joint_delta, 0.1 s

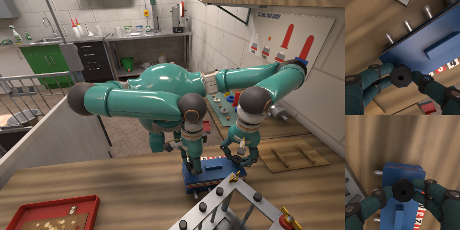R joints 142 39 -88 85 -64 87 65, 489 36 103, -1 1 -100, -99 -17 0, 26, tips 0 -22 145, 12 21 146, -12 22 146. L joints 135 75 -86 106 -68 92 -66, 487 195 102, -1 0 -100, -59 -81 0, 27, tips 0 22 145, 12 -21 146, -12 -23 146. Torso joints 355. Base. Camera 797 -46 552, -80 8 -60, 13 99 -5

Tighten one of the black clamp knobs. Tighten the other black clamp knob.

R524502464507525470787485t500509497i500493498m500492498 L478502530505491510211485t500491497i500508498m500509497 B500500500
